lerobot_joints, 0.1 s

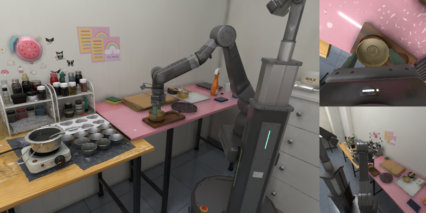R joints -104 40 77 0 64 22, -5 532 839, 0 -2 -100, 99 -14 0, 91. Torso joints 327. Base. Camera -1077 441 1292, 93 7 -36, 9 -99 5
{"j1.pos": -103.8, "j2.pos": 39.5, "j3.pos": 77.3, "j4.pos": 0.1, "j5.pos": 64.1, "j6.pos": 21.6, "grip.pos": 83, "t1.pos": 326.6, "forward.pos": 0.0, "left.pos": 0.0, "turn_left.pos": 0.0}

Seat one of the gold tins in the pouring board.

{"j1.pos": -103.8, "j2.pos": 40.3, "j3.pos": 77.8, "j4.pos": 0.1, "j5.pos": 62.7, "j6.pos": 21.6, "grip.pos": 79, "t1.pos": 326.6, "forward.pos": 0.1, "left.pos": 0.0, "turn_left.pos": 0.0}
